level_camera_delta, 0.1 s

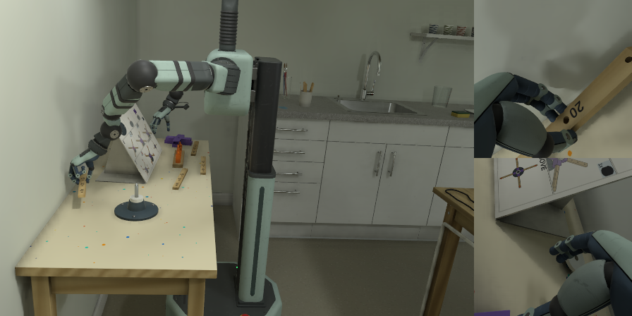R -334 548 2020, -1 100 -1, -68 -2 -74, 76, tips 13 -5 104, 20 84 105, 5 84 105, -9 34 56. L -487 559 1346, 0 100 -1, 94 0 35, 17, tips 13 -23 104, 21 -52 106, 6 -53 105, -8 -36 47. Base. Camera 620, 2 31 95, 100 -7 0

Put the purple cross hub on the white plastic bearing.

R539494515501507500500t500501500i500501500m500500500r500500500 L501499500500500500485t503479493i498510497m499510496r500501501 B500500500
